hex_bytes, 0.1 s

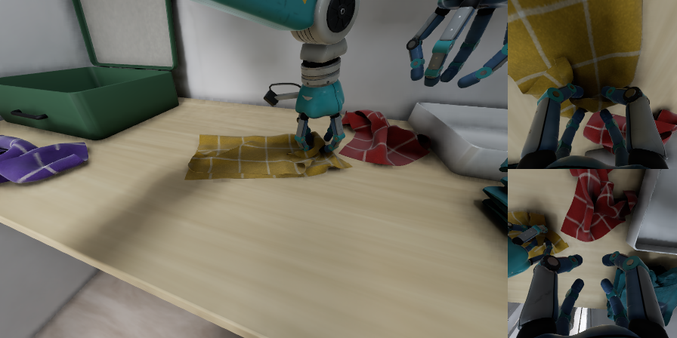R 276 45 297, 0 100 0, 54 0 -84, 42, tips 0 -28 123, 28 0 123, 0 28 123, -28 0 123. L 138 181 348, 22 97 12, -50 1 86, 39, tips 0 27 123, 26 0 123, 0 -26 123, -26 0 123. Base. Head 2 36. Camera 1011, 0 59 81, 100 0 0

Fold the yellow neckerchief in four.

800800800800800800A9A8008008008008008008008008008008008007FB7FF77F7FA80E802A888008127FF8198007FF8007EB7FF7E5800800800800800800800
